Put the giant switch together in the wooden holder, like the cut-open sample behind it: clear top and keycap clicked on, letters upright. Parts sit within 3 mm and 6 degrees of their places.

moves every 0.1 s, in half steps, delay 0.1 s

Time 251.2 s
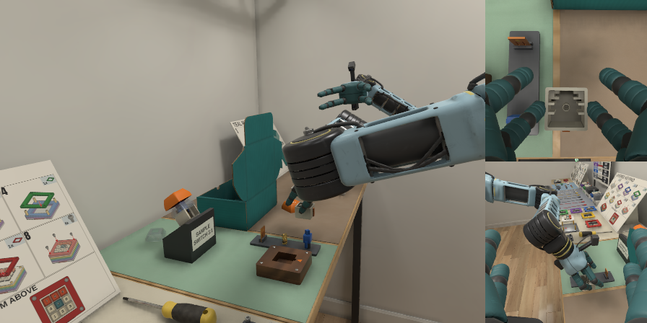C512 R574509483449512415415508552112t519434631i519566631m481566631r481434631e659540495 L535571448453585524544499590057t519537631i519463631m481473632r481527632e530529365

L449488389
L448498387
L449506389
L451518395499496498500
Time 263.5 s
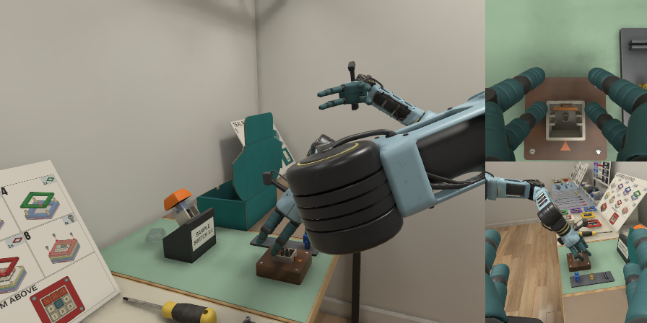C512 R574509483449513415415508552112t519434631i519566631m481566631r481434631e659540495 L515581413452585522544501590037t519526631i519473631m481474631r481527631e527528326

hold
L503484500t500494500i500505500m500505500r500495500
L502468506
L507458527500500497500t500494499
L512458551i500505500m500504500r500496500
L519468580499500496500t500495498i500507498m500507498r500493498
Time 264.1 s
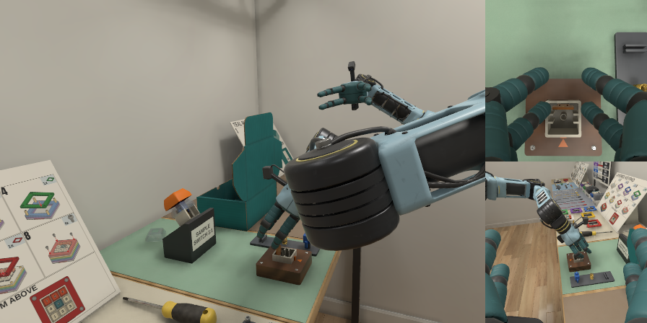C512 R574509483449513415415508552112t519434631i519566631m481566631r481434631e659540495 L516577414452585522544501590027t519521631i519478631m481478631r481522631e526527327

L523482597499500496500t500499500i500502500m500502500r500498500
L524496601499500496500t500493498i500510497m500511497r500489497
L523510590499500496500t500502501i500499501m500499501r500501501
L517524564
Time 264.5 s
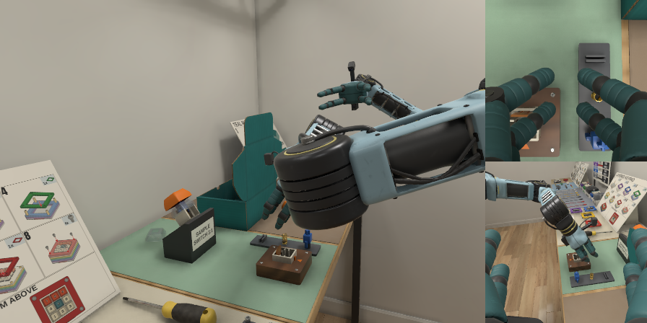C512 R574509483449513415415508552112t519434631i519566631m481566631r481434631e659540495 L519573429455587522544500590017t519517630i519483630m481483630r481517630e525529343

L511532536
L506526515
hold
hold
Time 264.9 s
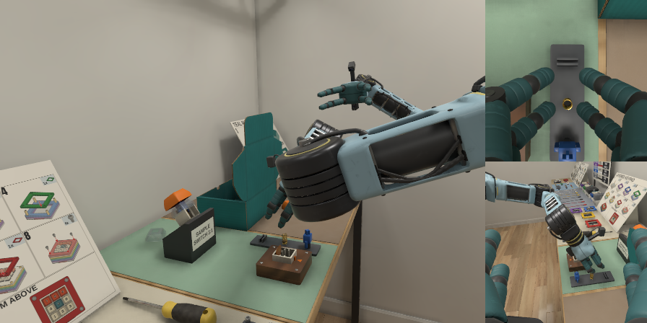C512 R574509483449513415415508552112t519434631i519566631m481566631r481434631e659540495 L521578438456587521543500590021t519519631i519482631m481482631r481519631e527531352

hold
hold
L500510497
L500522497
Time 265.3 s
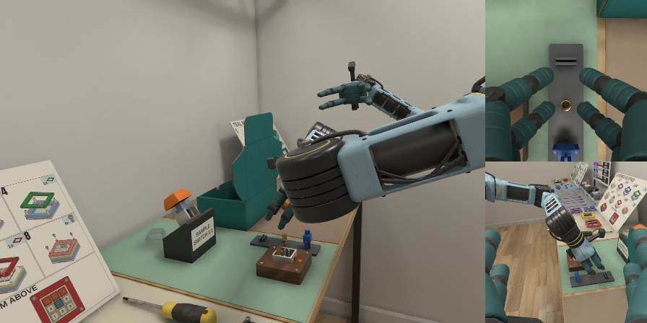C512 R574509483449513415415508552112t519434631i519566631m481566631r481434631e659540495 L521578438456587521544500590022t519519631i519481631m481481631r481519631e527531352

L502530499499498498500
L502532499
L502530499
L500526497
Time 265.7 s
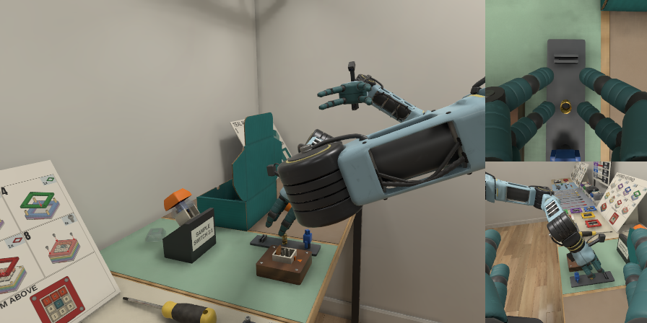C512 R574509483449513415415508552112t519434631i519566631m481566631r481434631e659540495 L521583438456588520543500590022t519519631i519481631m481481631r481519631e528533352

L500516497
hold
hold
hold
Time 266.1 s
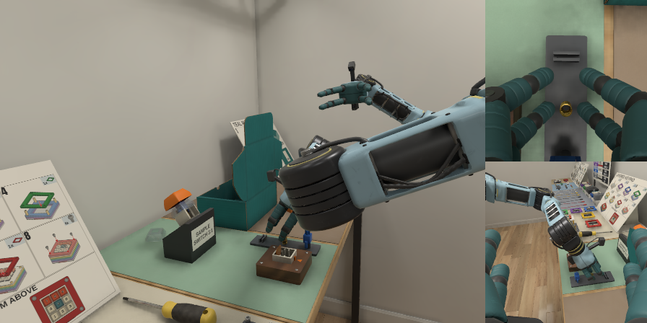C512 R574509483449513415415508552112t519434631i519566631m481566631r481434631e659540495 L521586438456588521543500590022t519519631i519481631m481482631r481518631e528534352

Lm500502500r500498500
hold
hold
Lm500502500r500498500
hold
Lm500502500r500498500
hold
Lm500502500r500498500
hold
Lm500502500r500498500
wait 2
L500478497m500502500r500498500
L501456494
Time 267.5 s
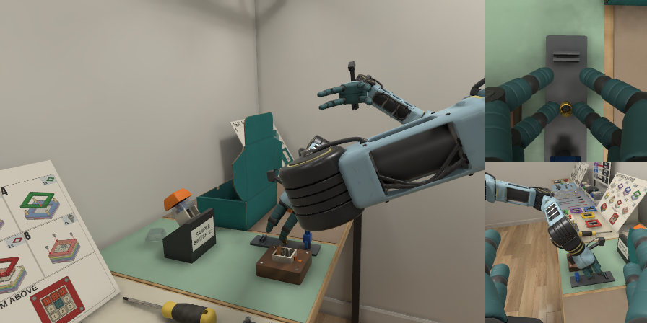C512 R574509483449513415415508552112t519434631i519566631m481566631r481434631e659540495 L521586438456588521543500590022t519519631i519481631m481486631r481514631e528534352

L498438474501500502500
L496434451m500502500r500498500
L491442420
L489456397
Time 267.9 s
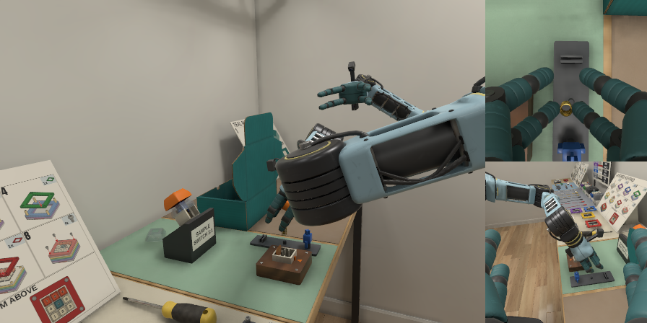C512 R574509483449512415415508552112t519434631i519566631m481566631r481434631e659540495 L521578435456587521543500590022t519519631i519481631m481487631r481514631e526531349

L487474386m500503500
L487494391r500497499
L492514417
L496526446
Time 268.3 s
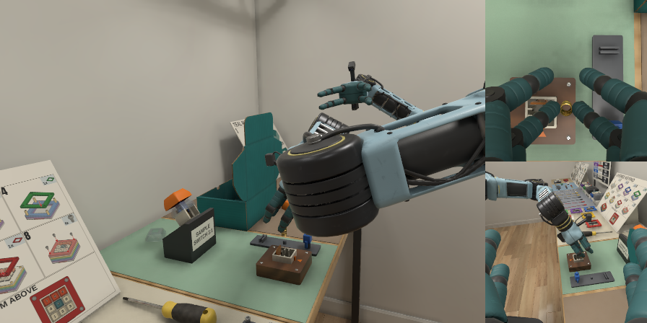C512 R574509483449513415415508552112t519434631i519566631m481566631r481434631e659540495 L519572418456587522543499590022t519519631i519481631m481487632r481514632e526527332

L498524474
hold
L502504496501500502500
hold
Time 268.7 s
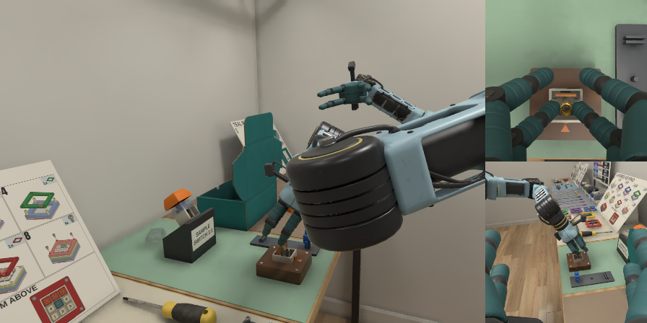C512 R574509483449513415415508552112t519434631i519566631m481566631r481434631e659540495 L518576412456587521543500590022t519519631i519481631m481487632r481513632e527527325

L500500497
L500500497
L502508499498500501500
L503518498494500502500
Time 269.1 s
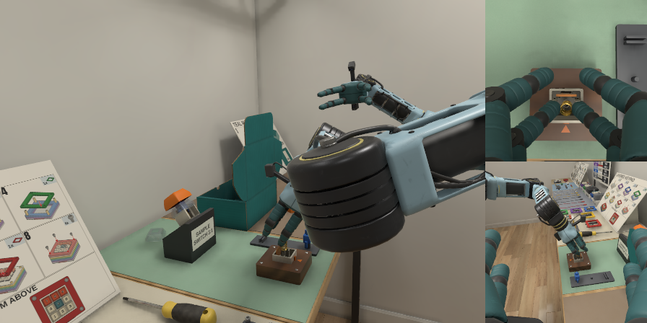C512 R574509483449513415415508552112t519434631i519566631m481566631r481434631e659540495 L518576411455587522543500590022t519519631i519481631m481487632r481513632e527527324

L504526499492500503500
L503526498
L503520500e497502507
L502512499
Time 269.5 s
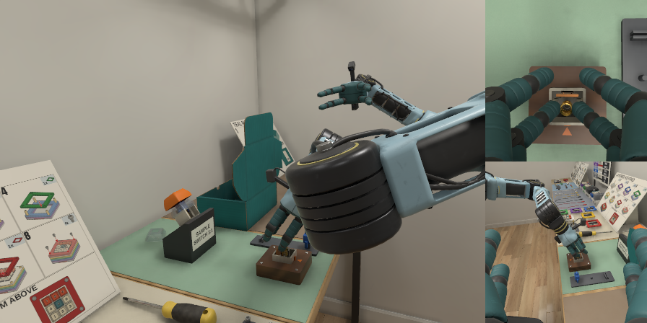C512 R574509483449513415415508552112t519434631i519566631m481566631r481434631e659540495 L518580411454587519543503590022t519519631i519481631m481487632r481513632e527528326

hold
hold
hold
L500498497m500501499r500498499
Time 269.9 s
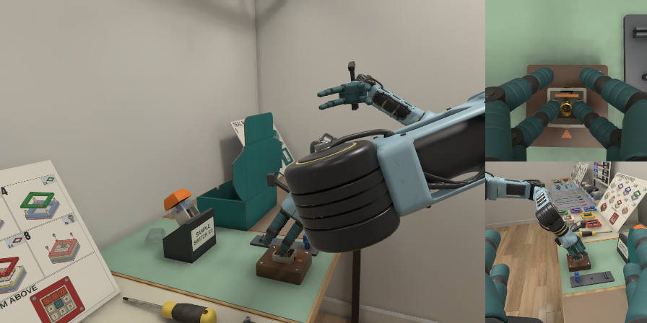C512 R574509483449513415415508552112t519434631i519566631m481566631r481434631e659540495 L518581411454587519543503590022t519519631i519481631m481487632r481513632e527528327

L500496497m500501500r500499500
Lt500501500i500499500m500499500r500501500
Lt500504500i500496500m500497500r500504500
Lt500502500i500498500m500496500
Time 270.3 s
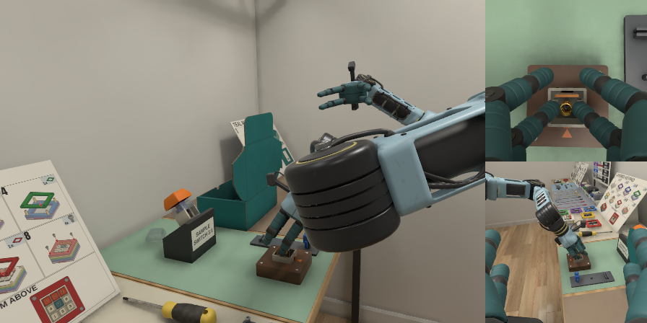C512 R574509483449513415415508552112t519434631i519566631m481566631r481434631e659540495 L518581411454587519543503590022t519519631i519481631m481486632r481514632e527528326

Lt500499500m500497500
Lt500498500
Lt500499500m500498500r500502500
Lm500497500
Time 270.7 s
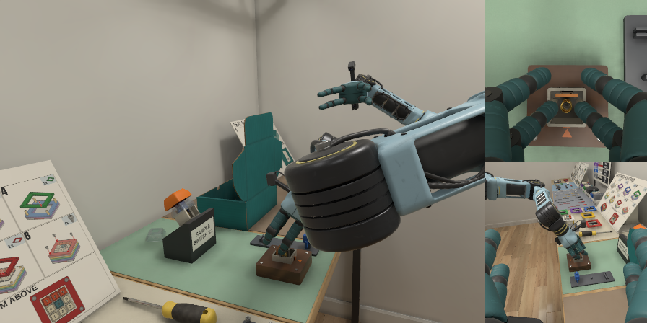C512 R574509483449513415415508552112t519434631i519566631m481566631r481434631e659540495 L518581411454587519543503590025t519520631i519479631m481484632r481516631e527528326

hold
L503490500t500505500i500496500m500486500r500512500
L504470502m500486499r500513500
L513452515502500499500m500491499r500510500
L528444532m500499499r500502500
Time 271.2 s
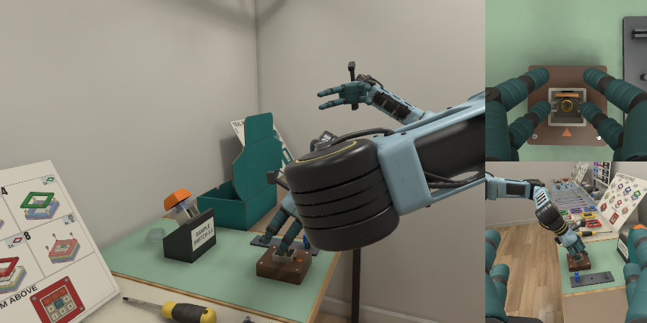C512 R574509483449513415415508552112t519434631i519566631m481566631r481434631e659540495 L518579411454587519543503590031t519524631i519477631m481475632r481524631e527527327

L544448554503500498500m500503500r500498500
L558458574
L566474581503500498500
L564490577
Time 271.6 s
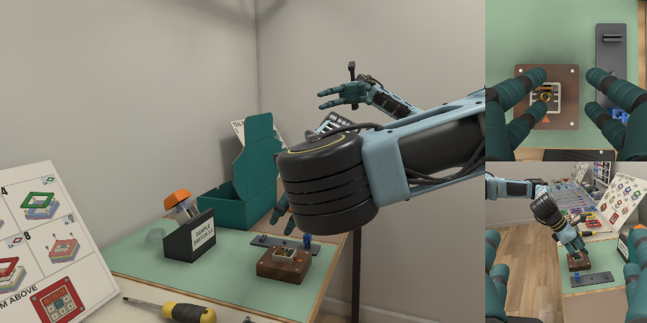C512 R574509483449513415415508552112t519434631i519566631m481566631r481434631e659540495 L524571419455587520543502590034t519525631i519475631m481474631r481526631e525527336

L552508561
L534522540502500499500
L520526520
hold
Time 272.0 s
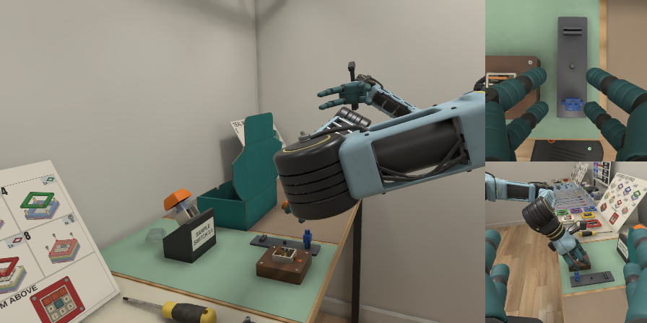C512 R574509483449513415415508552112t519434631i519566631m481566631r481434631e659540495 L533571431456587520543501590034t519525631i519475631m481475631r481526631e526529350

hold
hold
hold
L500518497
